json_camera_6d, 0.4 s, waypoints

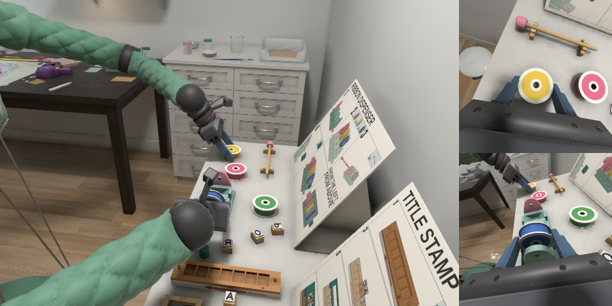R -44 121 805, 13 -3 99, 99 8 -13, 62. L 2 -8 1105, 56 74 38, -6 49 -87, 63. Base. Camera 549, 1 -87 -49
{"right": {"position": [-0.044, 0.121, 0.805], "rotation": [0.076, -0.996, -0.036, 0.989, 0.080, -0.125], "gripper": 0.062}, "left": {"position": [0.002, -0.008, 1.105], "rotation": [0.824, -0.467, -0.319, -0.060, 0.489, -0.870], "gripper": 0.063}, "base": [0.000, 0.000, 0.000]}

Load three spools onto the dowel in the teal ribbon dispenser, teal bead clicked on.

{"right": {"position": [-0.045, 0.125, 0.806], "rotation": [0.076, -0.996, -0.036, 0.989, 0.080, -0.125], "gripper": 0.050}, "left": {"position": [0.001, -0.008, 1.105], "rotation": [0.824, -0.468, -0.319, -0.059, 0.489, -0.871], "gripper": 0.050}, "base": [0.000, 0.000, 0.000]}
